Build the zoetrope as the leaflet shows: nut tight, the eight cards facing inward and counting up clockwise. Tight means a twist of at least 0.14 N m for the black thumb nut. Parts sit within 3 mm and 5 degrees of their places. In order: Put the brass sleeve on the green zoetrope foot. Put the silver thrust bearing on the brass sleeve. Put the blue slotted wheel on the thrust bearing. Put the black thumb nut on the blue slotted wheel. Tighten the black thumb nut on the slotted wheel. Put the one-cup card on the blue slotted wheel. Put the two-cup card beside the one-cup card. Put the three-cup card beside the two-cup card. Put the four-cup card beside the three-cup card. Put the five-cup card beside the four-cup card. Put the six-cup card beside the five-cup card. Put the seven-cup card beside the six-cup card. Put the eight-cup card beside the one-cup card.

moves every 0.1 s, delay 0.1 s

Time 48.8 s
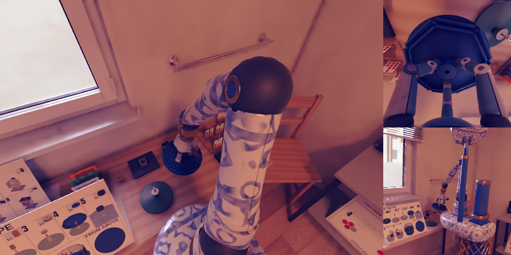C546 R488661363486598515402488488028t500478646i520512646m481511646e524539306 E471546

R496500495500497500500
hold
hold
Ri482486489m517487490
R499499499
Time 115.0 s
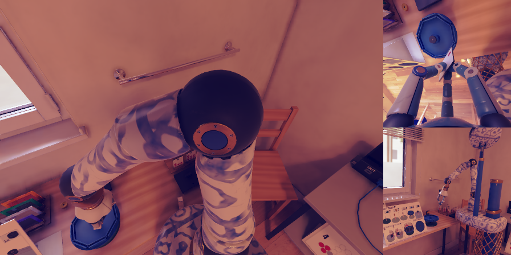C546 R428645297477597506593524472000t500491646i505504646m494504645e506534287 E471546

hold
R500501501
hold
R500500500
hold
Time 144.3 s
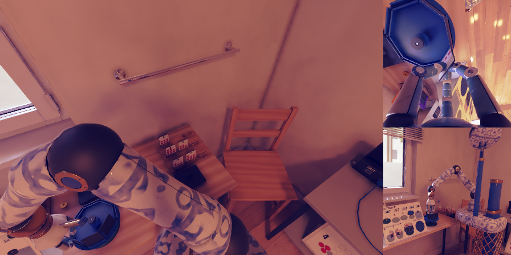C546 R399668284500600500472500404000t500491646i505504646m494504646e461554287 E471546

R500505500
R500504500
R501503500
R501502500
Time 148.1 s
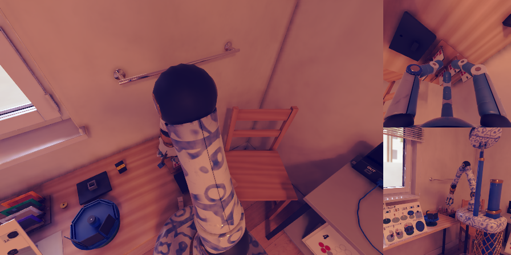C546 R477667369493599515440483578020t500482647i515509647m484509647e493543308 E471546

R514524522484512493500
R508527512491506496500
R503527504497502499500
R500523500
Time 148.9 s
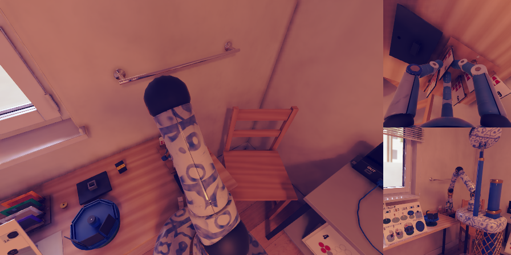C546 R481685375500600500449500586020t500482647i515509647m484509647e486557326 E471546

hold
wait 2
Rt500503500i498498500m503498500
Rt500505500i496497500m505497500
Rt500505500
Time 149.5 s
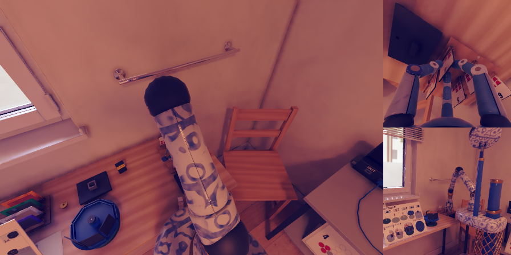C546 R481685375500600500449500586017t500484647i515509647m485509647e486557326 E471546

Rt500505500i496498500m505497500
Rt500505500i496498500m505497500
Rt500505500i496498500m505497500
Rt500500499i495497500m501499499
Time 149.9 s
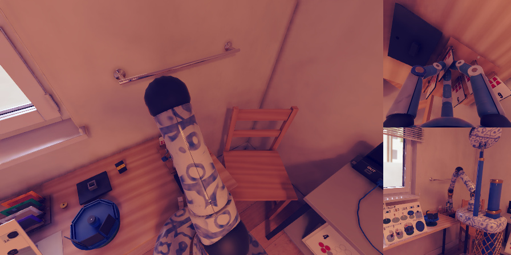C546 R481685375500600500449500586006t500489647i510506647m491506648e486557326 E471546

Ri495497499
Rt500500499i495496499
Rt500510496i491494494m511493494
Rt500518491i482489486m521488486
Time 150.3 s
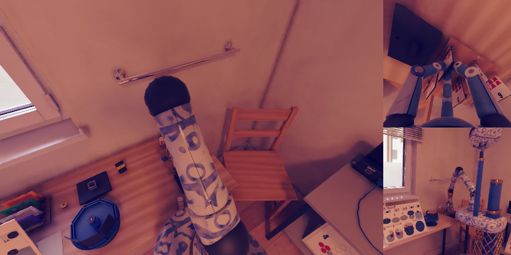C546 R481685375500600500449500586004t500488647i506504647m491505647e486557326 E471546

Rt500523486i476485478m527484479
Rt500522487i476485479m525485480
Ri477486480
hold
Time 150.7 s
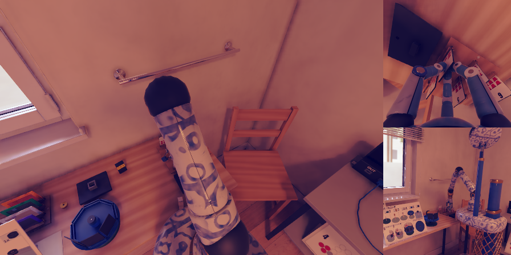C546 R481685375500600500449500586000t500491646i505504646m495504645e486557326 E471546

hold
R500491500
R500480499502500500500
R502468495507500502500
R503458490513500504500
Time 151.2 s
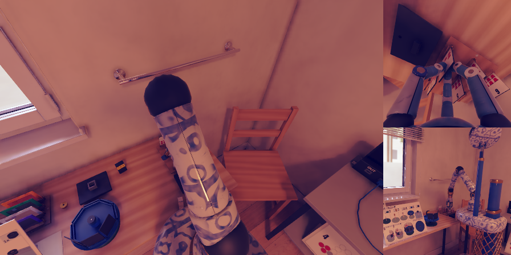C546 R481679374499600503449497586000t500491646i505504646m495504645e488551319 E471546

R503448484518499506500
R499443479520496507500
R487448474513490504500
R472458470504484500500
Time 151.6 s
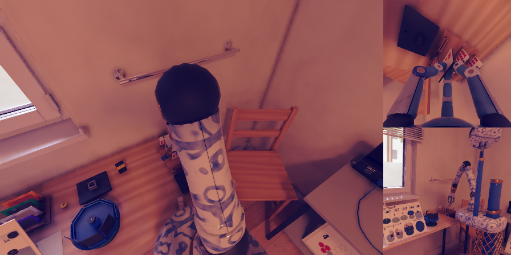C546 R481656368489595529447470579000t500491646i505504646m495504645e503535294 E471546

R460474466500480498500
R454487461500476498500
R452494459500474498500
R451498458500473498500
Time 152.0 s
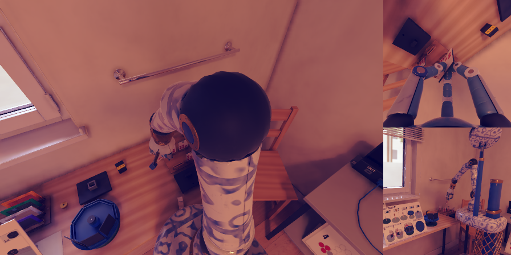C546 R463646352482595527424470558000t500491646i505504646m495504645e508533284 E471546

R451500457501472498500
R451500457501472498500
R450500458501473499500
R449501458501473499500
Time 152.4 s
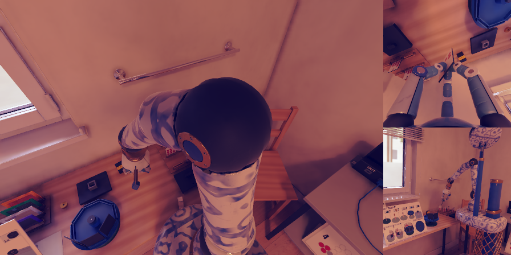C546 R442646333476595520407472522000t500491646i505504646m495504645e504533282 E471546

R450501458502474499500
R449500458502475500500
R448500459500476499500
R448500460499478497500e466510500
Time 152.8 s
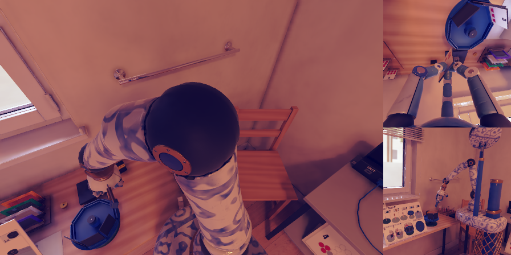C546 R420646315471595514405473485000t500491646i505504646m495504645e494535282 E471546

R450500462499481495500
R454499465499484495500
R462499472500488496500
R470500478501491497500
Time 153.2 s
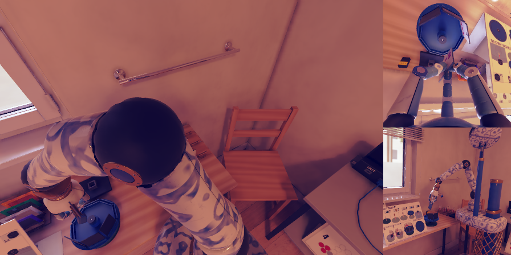C546 R400645300476597506410480461000t500491646i505504646m495504645e480541281 E471546

R480500483501494499500
R488500489500496500500
R494500495
hold
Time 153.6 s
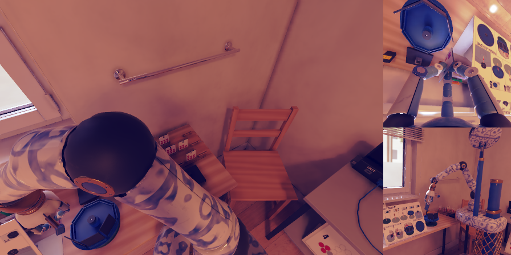C546 R392645293478597505413483453000t500491646i505504646m495504645e475543281 E471546

hold
hold
R496504500499500494500
R490509500498499488500
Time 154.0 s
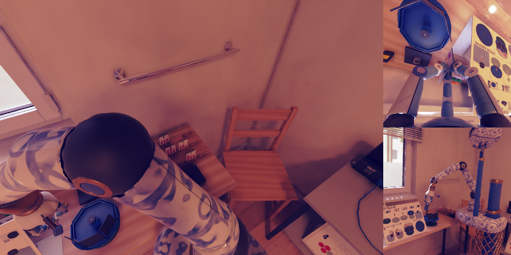C546 R391645293479598505413483453000t500491646i505504646m495504645e473544281 E471546

R486517501497499485500
R488524502497499485500
R493528501499499490500
R498529500
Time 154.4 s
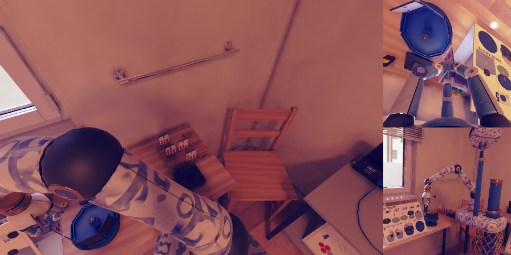C546 R387654293500600501412501452000t500491646i505504646m495504645e458556284 E471546

R501524500
R501518500
R500512500
R500507500
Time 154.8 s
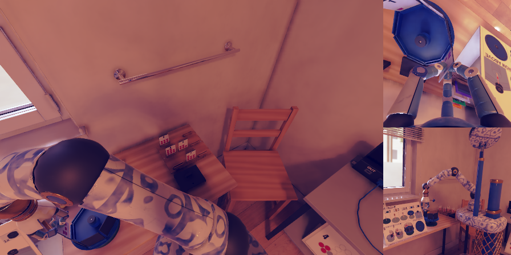C546 R387664293502600501412502452000t500491646i505504646m495504645e455560284 E471546

R500503500
R500501500
hold
hold
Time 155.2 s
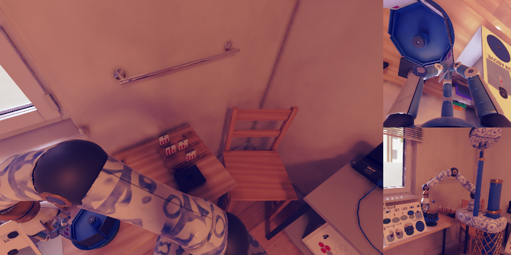C546 R387665293501600501412502452000t500491646i505504646m495504645e455560284 E471546

hold
R502501501499501500500
R503502502
R502504501
R500505500
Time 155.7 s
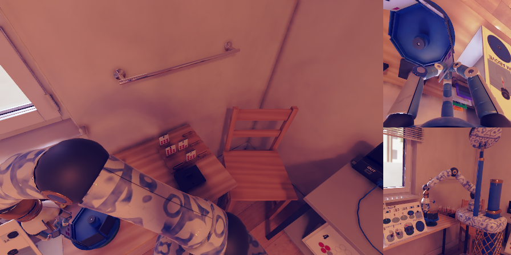C546 R387666294501600500412501453000t500491646i505504646m495504645e455560285 E471546

R500505500
R500505500
R500506500
R500505500
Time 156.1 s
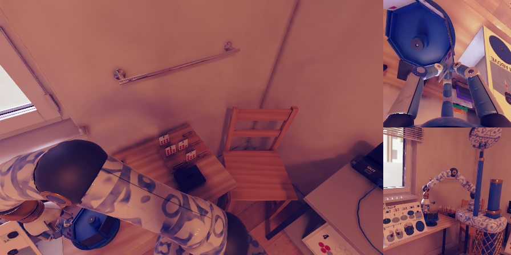C546 R387669293501600500412501453000t500491646i505504646m495504645e454561285 E471546

R500504500
R500503500
R500502500
hold
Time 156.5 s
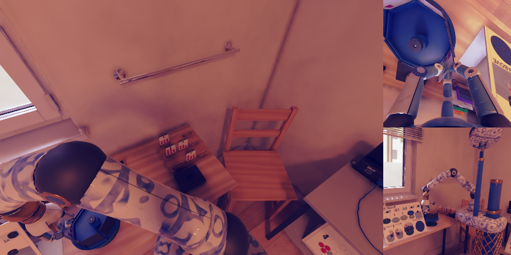C546 R387670294501600500412501453000t500491646i505504646m495504645e453562285 E471546

hold
R500500500t500516491i482489486m519488486
Rt500506497i493496496m507496496
Rt500499500i501500500m499500500
Rt500499500i501500500m499500500
R501500500500501500500t500499499i501500499m499500499
R501499500t500499499i501501499m498501499
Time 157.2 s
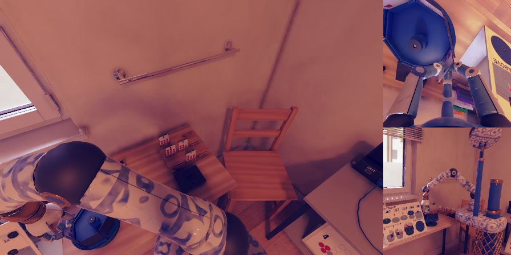C546 R387671294501600500412501453003t500489647i507505647m493505646e453562285 E471546

R500492500t500495500i505503500m495503500
R500482501t500492500i507503500m493503501
R504471504501501504500t500494500m493503501
R511465508502503510500t500498500i504502501
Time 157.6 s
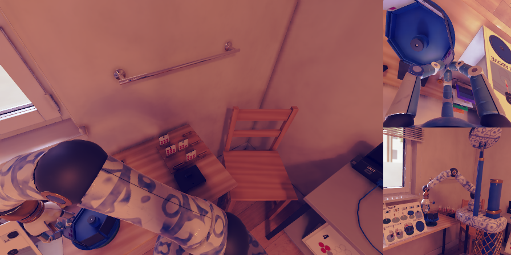C546 R388665294500600501411501454015t500482646i512508646m488508646e457557285 E471546

R525468520503507518500
R537476532504511524500
R543486540503514519500i501500500
R544494543501516509500
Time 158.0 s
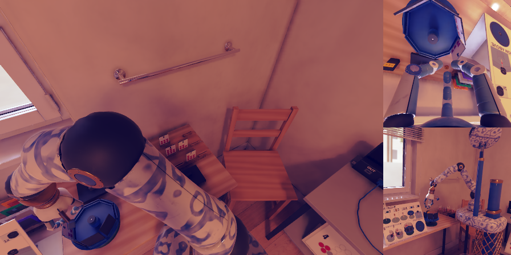C546 R399653304473596507409477464020t500482646i515509647m485509646e480541285 E471546

R542500545500517502500
R541502546499518500500
R541503546499519500500
R541503545499520499500
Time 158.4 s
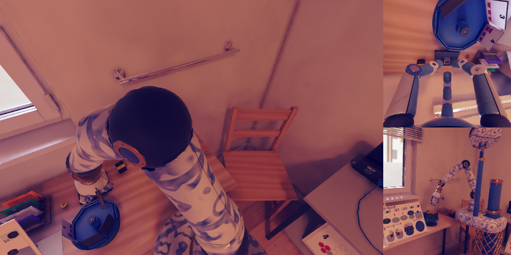C546 R417653325471594514405472489020t500482646i515509647m485509646e489538288 E471546

R542503545499521499500
R541502545499521500500
R541502545499521500500e504500508
R541503546499521501500e502502510
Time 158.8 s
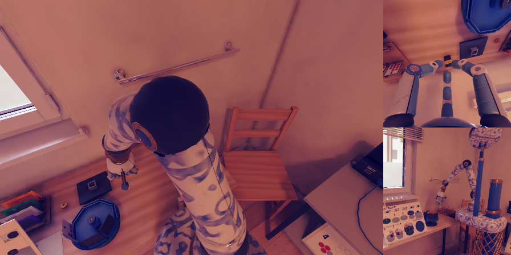C546 R436654344476595521406472520020t500482646i515509647m485509646e493537292 E471546

R540503546499521501500
R541503546500521500500
R541503546500520500500
R541503546500519501500
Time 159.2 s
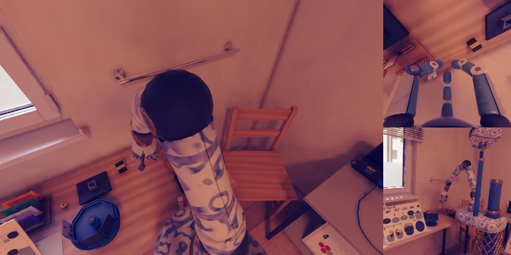C546 R454655365482595526417471548020t500482646i515509647m485509646e494539299 E471546

R541503546500519502500
R541504545500518503500
R540508544500517503500
R538512543499515502500
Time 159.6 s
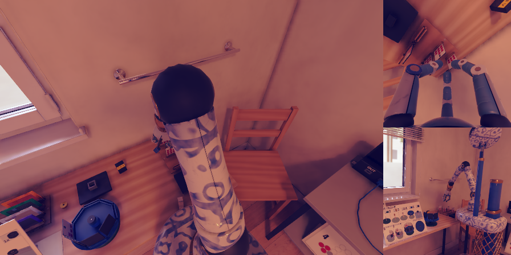C546 R472657385486595529435469569020t500482646i515509647m485509646e496543311 E471546

R532518539491512498500
R525523534482510495500
R515529525480507493500
R509532516483504492500
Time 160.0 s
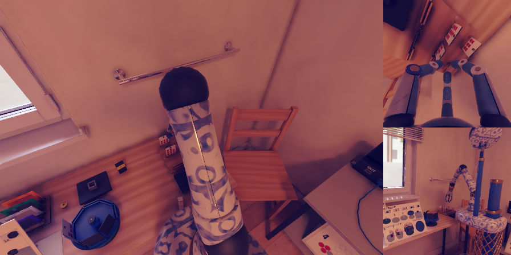C546 R485666400494599513448486584020t500482646i515509647m485509646e492557329 E471546

R504531508490502495500
R501529503496501498500
R500524500
R500519499
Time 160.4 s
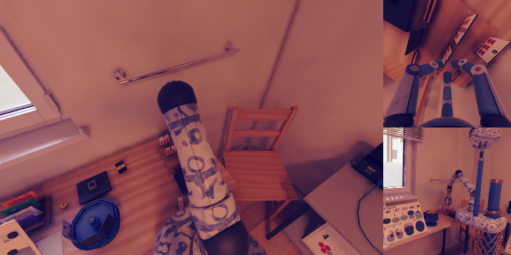C546 R487679403500600499450501586020t500482646i515509647m485509646e489569338 E471546

R500513499
R500508500
R500504500
hold
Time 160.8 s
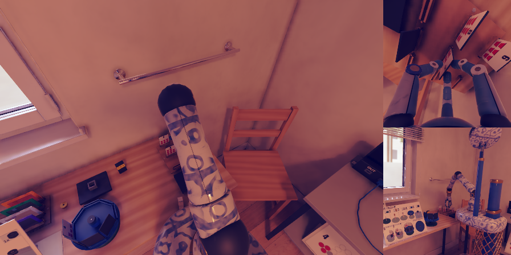C546 R487685403500600499449501586020t500482646i515509647m485509646e489571340 E471546

hold
Rt500503500i498498500m502499500
Rt500505500i496497500m503497500
Ri496497500m503497500
Rt500505500i495498500m504497500
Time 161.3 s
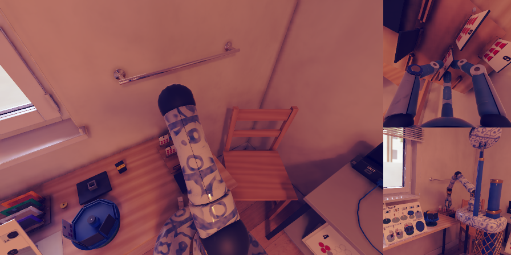C546 R487685403500600500449500586014t500485647i513507647m486508646e489571340 E471546

Rt500505500i495498500m504498500
Rt500505500i495498500m504498500
Rt500499500i495497500m504498500
Rt500499500i500499500m505497500
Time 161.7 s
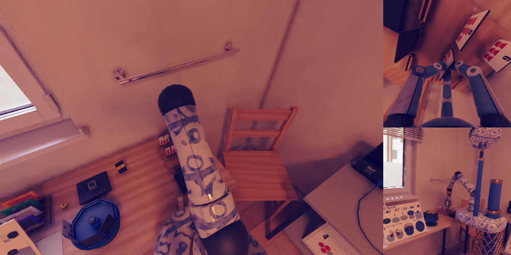C546 R487685403500600500449500586006t500490647i509506647m490506647e489571340 E471546

Ri501499499
Rt500502499i499499499
Rt500510495i487492493m509494493
Rt500517490i478487485m518489485
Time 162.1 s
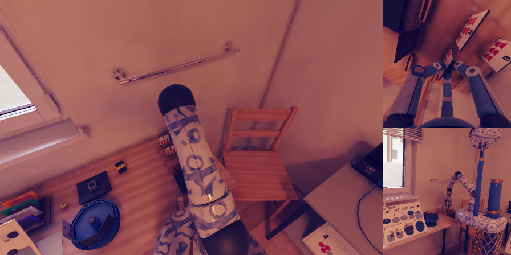C546 R487685403500600500449500586004t500488647i508505647m493504647e489571340 E471546

Rt500522487i473484479m524485479
hold
R500500500t500520488
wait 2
R500491500
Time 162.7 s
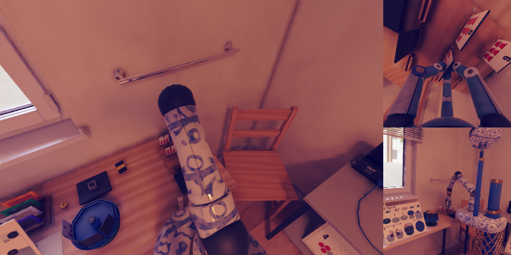C546 R487685403500600500449500586000t500490646i505503646m494503646e489571340 E471546

R500480499502500501500
R502468494507500503500
R504458489514500506500
R504449483520500508500
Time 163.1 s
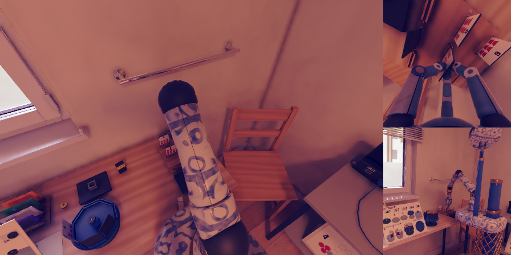C546 R487675401497600507450492586000t500490646i505503646m494503646e493558330 E471546

R500445478521500509500
R487449472514497506500
R472458468505495501500
R460474463500493498500
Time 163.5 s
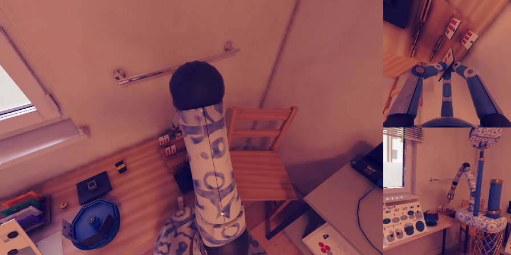C546 R484652392486594532450465579000t500490646i504503646m494503646e501540307 E471546

R455486459499491498500
R454494457499490499500
R454498457498489499500
R453499456498489500500
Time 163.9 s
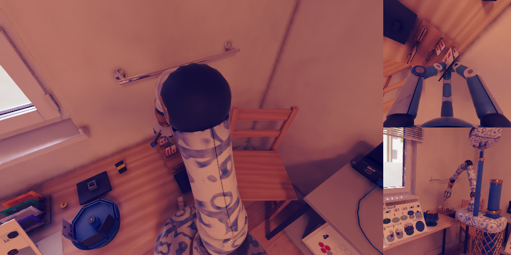C546 R464646374484594530439467572000t500490646i504503646m494503646e499536295 E471546

R453500456498489501500
R454500456498488501500
R454500456498488501500
R454499457498488502500e490500489
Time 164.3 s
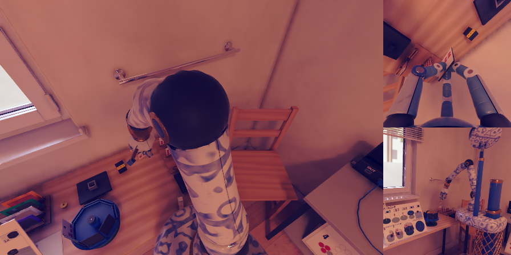C546 R444646354479595525428468561000t500490646i504503646m494503646e497536290 E471546

R454499457498488502500
R453500457498488502500
R453500457498489502500
R452499458497489500500
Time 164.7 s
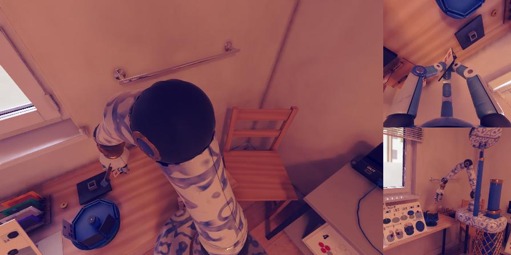C546 R423646335473594519419467548000t500490646i504503646m494503646e491537286 E471546

R451498460495489498500
R452498463495490496500
R456499467496491495500
R463499472497492496500
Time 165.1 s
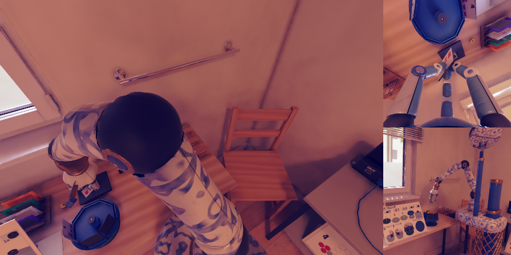C546 R402646318476597509411474537000t500490646i504503646m494503646e479542285 E471546

R472499477499494497500
R481499483
R488500489500498500500
R494500495
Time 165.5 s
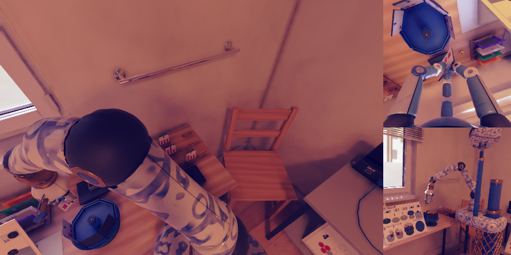C546 R391646309479598506407479531000t500490646i504503646m494503646e472545284 E471546

hold
hold
hold
R494502501498498495500
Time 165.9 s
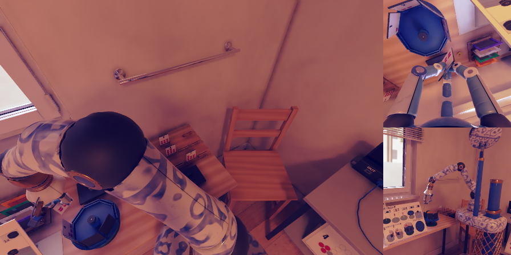C546 R390646308479598506407478530000t500490646i504503646m494503646e472545284 E471546

R488506501497497489500
R486516502496497486500
R488523502496496487500
R493527502498497492500
